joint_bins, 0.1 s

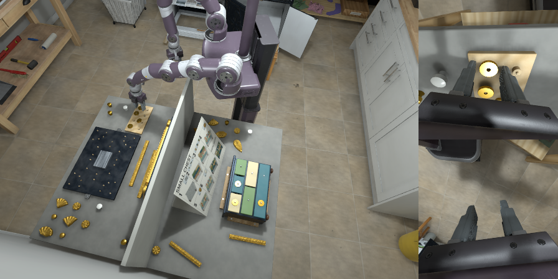R joints 11 29 45 113 -1 -7 64, 301 -236 148, 1 0 -100, 96 27 1, 43. L joints -25 105 -2 26 -9 51 88, 561 -18 26, 7 10 -99, -84 54 0, 44. Torso joints 922. Base. Camera 289 955 1255, -10 -48 -87, -99 15 3

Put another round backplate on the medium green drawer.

128 128 128 128 128 128 128 116 128 133 124 124 128 132 127 74 128 128 128 128
